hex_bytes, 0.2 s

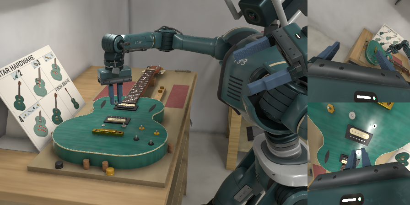R -134 480 1139, 1 100 0, -92 1 -39, 17. L 183 205 644, -88 46 8, -4 -24 97, 110. Base. Camera 616, 0 39 92, 100 -1 0

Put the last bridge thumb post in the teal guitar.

93199E8557F5801638FFF800800800800800800000800800800
